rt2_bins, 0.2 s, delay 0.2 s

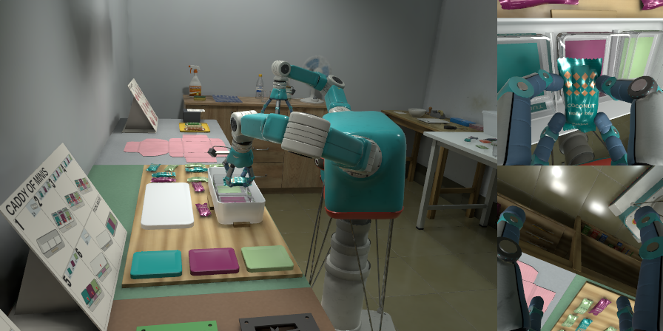R 333 -441 993, 1 0 -100, 0 100 0, 126, tips 0 -73 123, 72 0 123, 0 72 123, -72 0 123. L 416 218 895, 12 -35 -93, 87 -41 26, 48, tips 0 30 123, 31 0 123, 0 -32 123, -31 0 123. Base. Camera 252 1431 1323, 10 -95 -30, -99 -12 5

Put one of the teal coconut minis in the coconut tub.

0 128 128 128 128 128 128 0 128 128 128 128 128 128 128 128 128 128 128 128 126 136 122 125 127 127 189 128 128 128 128 128 128 128 128 128 128 128 128 128 128 128
